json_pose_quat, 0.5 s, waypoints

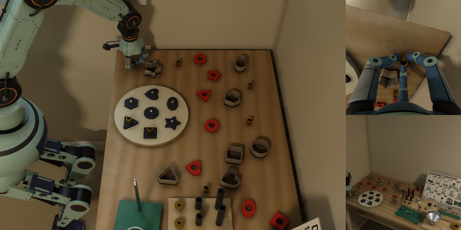R 371 241 820, 0 9 -100, 32 94 8, 14, tips 0 -15 146, 13 7 145, -13 7 146. Base. Camera 503 -876 1987, 1 60 -80, 100 -2 0
{"arm": {"position": [0.371, 0.241, 0.820], "rotation": [0.005, -0.164, -0.985, -0.044], "gripper": 0.014, "thumb": [0.000, -0.015, 0.146], "index": [0.013, 0.007, 0.145], "middle": [-0.013, 0.007, 0.146]}, "base": [0.000, 0.000, 0.000]}

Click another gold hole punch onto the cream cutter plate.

{"arm": {"position": [0.371, 0.158, 0.861], "rotation": [0.000, -0.168, -0.985, -0.024], "gripper": 0.000, "thumb": [0.000, -0.009, 0.143], "index": [0.005, 0.003, 0.142], "middle": [-0.005, 0.003, 0.142]}}
